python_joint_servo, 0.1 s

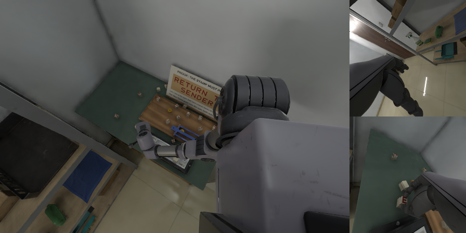R joints -3 -2 63 -49 -50 91, 401 -343 812, 3 -4 -100, 47 -88 5, 7, tips 15 31 125, 22 62 126, 5 44 74, -11 40 66, -27 38 59. L joints -34 5 123 146 57 -149, 276 281 932, -1 34 -94, -92 -37 -12, 96, tips 15 12 123, 26 -105 124, 5 -106 125, -16 -106 122, -40 -102 103. Torso joints 661. Base. Head -83 66. Camera 167 -59 1751, 5 -40 -91, -99 -12 0
right.servo_j([-0.045, -0.029, 1.106, -0.855, -0.881, 1.587])
right.gripper.move(0.007)
right.move_thumb(0.015, 0.031, 0.125)
right.move_index(0.022, 0.062, 0.126)
right.move_middle(0.005, 0.044, 0.074)
right.move_ring(-0.011, 0.040, 0.066)
right.move_little(-0.027, 0.038, 0.059)
left.servo_j([-0.601, 0.079, 2.150, 2.547, 0.998, -2.601])
left.gripper.move(0.096)
left.move_thumb(0.015, 0.012, 0.123)
left.move_index(0.026, -0.105, 0.124)
left.move_middle(0.005, -0.106, 0.125)
left.move_ring(-0.016, -0.106, 0.122)
left.move_little(-0.040, -0.102, 0.103)
torso.move(0.661)
base.move(0.000, 0.000, 0.000)
head.move(-1.452, 1.151)

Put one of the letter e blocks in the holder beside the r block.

right.servo_j([-0.045, -0.030, 1.109, -0.854, -0.883, 1.585])
right.gripper.move(0.000)
right.move_thumb(0.016, 0.042, 0.121)
right.move_index(0.021, 0.051, 0.122)
right.move_middle(0.005, 0.044, 0.071)
right.move_ring(-0.011, 0.040, 0.063)
right.move_little(-0.027, 0.038, 0.057)
